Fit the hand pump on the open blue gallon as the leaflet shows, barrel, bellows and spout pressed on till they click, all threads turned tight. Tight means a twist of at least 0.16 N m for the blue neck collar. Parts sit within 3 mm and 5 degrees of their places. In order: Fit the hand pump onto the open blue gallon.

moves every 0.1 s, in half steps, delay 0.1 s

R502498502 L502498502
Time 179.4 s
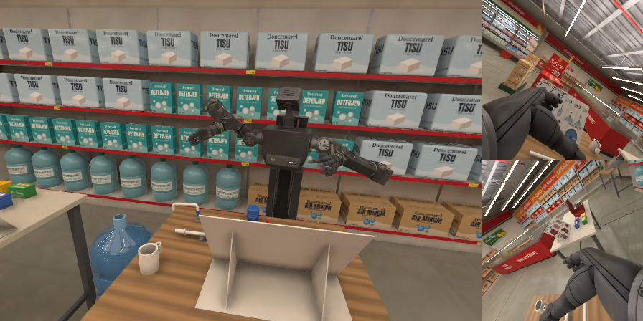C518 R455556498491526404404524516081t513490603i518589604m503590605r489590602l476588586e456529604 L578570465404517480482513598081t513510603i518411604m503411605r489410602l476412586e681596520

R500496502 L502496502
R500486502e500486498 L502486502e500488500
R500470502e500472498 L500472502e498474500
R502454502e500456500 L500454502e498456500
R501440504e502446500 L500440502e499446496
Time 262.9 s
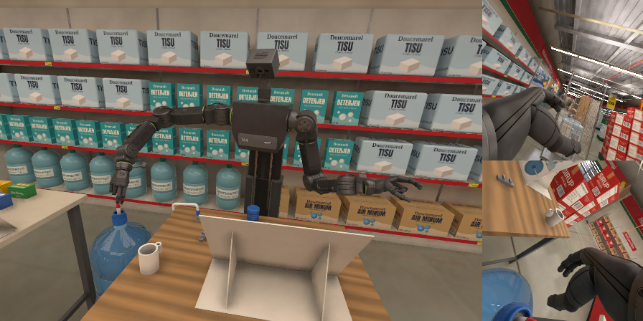C518 R384614454479598492527498404052t512506605i520571606m505571606r492534553l482533547e399540543 L647577422561517423427548452060t513497605i520424605m506424606r492466555l483468550e597608515

R601482389499568490500t501486498i500513499m500516499r500500502
R599482389497568490500i500508498
R599484389495568491500i500504499l500500501
R599484389496570489500
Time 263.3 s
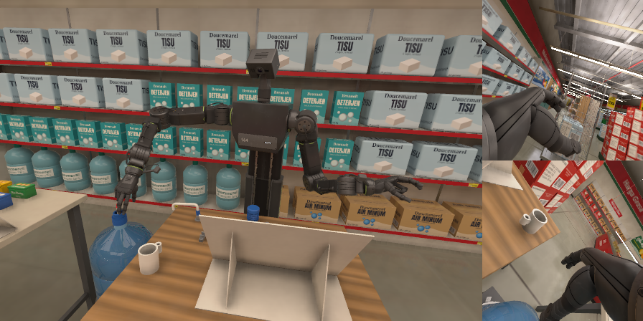C518 R399612438484599499496499400081t513491603i520587605m505588605r492534555l482532549e400540531 L647577422561517423426548452060t513497605i520424605m506424606r492466555l483468550e597608515

R601486389496570489500l500500501
R601486391496570489500
R602488394496568489500
R602494396496566489500e601512363
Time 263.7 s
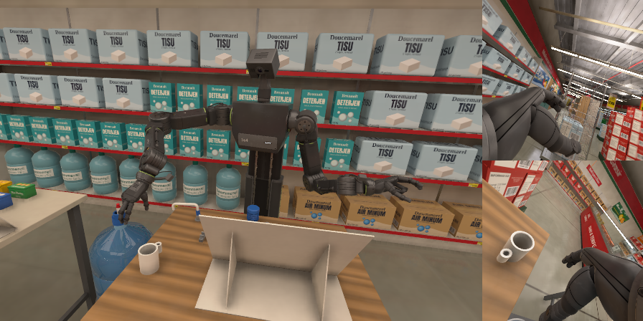C518 R416609418491600503455498411081t513490603i520589604m505590605r492534555l482532550e411545505 L647577422561517423426548452060t513497605i520424605m506424606r492466555l483468550e597608515

R593508404496566489500e611512375
R581522417493566491500
R559532444493558493500
R535534469495544495500
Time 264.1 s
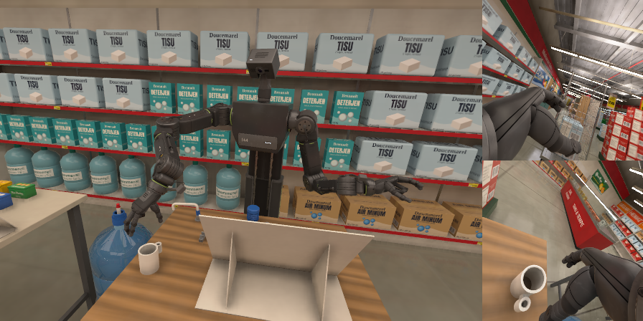C518 R431611402498600502426500433081t513490603i520589604m505590605r492534555l482532550e429548487 L647577422561517423426548452060t513497605i520424605m506424606r492466555l483468550e597608515

R516526490496528497500
R504516501
hold
hold
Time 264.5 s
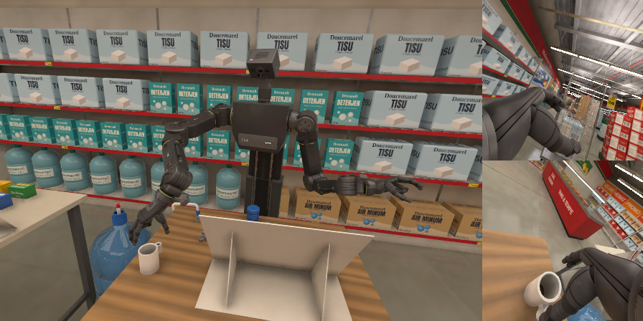C518 R434615399500600500417500445081t513490603i520589604m505590605r492534555l482532550e434550484 L647577422561517423426548452060t513497605i520424605m506424606r492466555l483468550e597608515

hold
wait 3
R497500504
hold
R497500504
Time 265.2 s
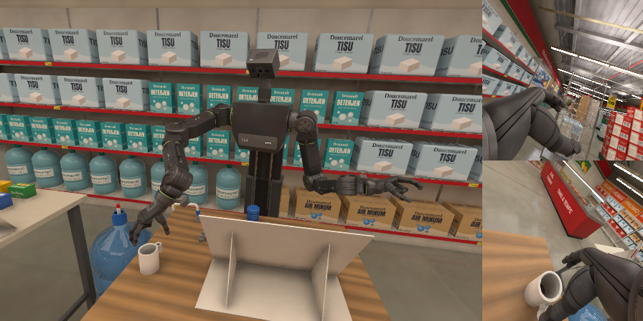C518 R434615400500600500416500445081t513490603i520589604m505590605r492534555l482532550e434551484 L647577422561517423426548452060t513497605i520424605m506424606r492466555l483468550e597608515

hold
hold
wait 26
R496516501500502500500t500505501i500496501m500498500
R492536501t500510501i500492501m500494500
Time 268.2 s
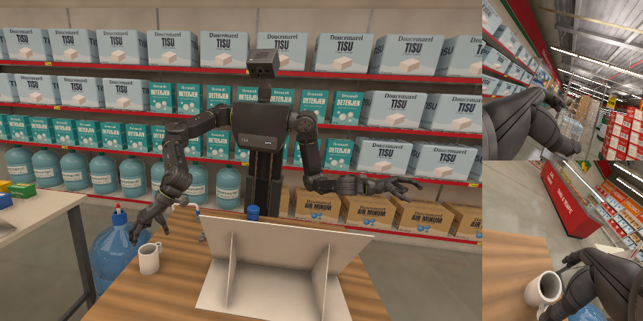C518 R434616400500600500416500446081t513491603i520588604m505589605r492534555l482532550e434551484 L647577422561517423426548452060t513497605i520424605m506424606r492466555l483468550e597608515

R490548501500504500500t500510501
R490550503500504500500t500508501i500494500m500494500
R492548503500504500500t499507500i500495500m500494500
R492542503498504500500t499507500i500495500m500494500
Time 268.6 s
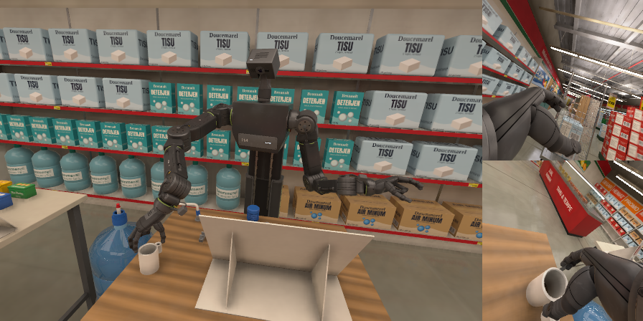C518 R433623399500600501415500447068t513501604i520580605m505583605r492534555l482532550e436554483 L647577422561517423426548452060t513497605i520424605m506424606r492466555l483468550e597608515

R494534501i500495500m500495500
R496524501t500506500i500495500m500495500
R496514501500502500500t500506500i500495500m500495500
Rt500501500i500499500m500495500
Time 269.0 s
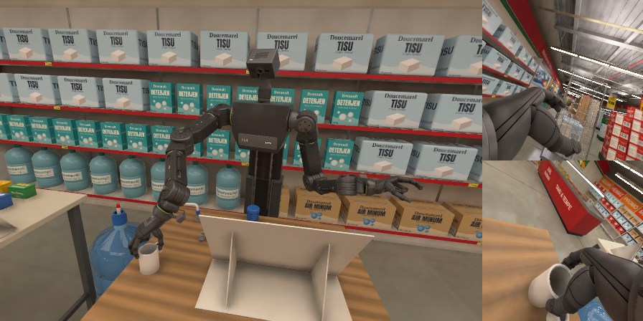C518 R432628399500600500414500448056t512507604i520575605m505576605r492534555l482532550e439558483 L647577422561517423426548452060t513497605i520424605m506424606r492466555l483468550e597608515

Rm500495500
Rt500502500i500499500m500499500
Rt501519498i499490500m500493499r500500499l501501499
Rt503536492i499482498m500485497r500500497l501501498
Rt505546485i498476497m500479495
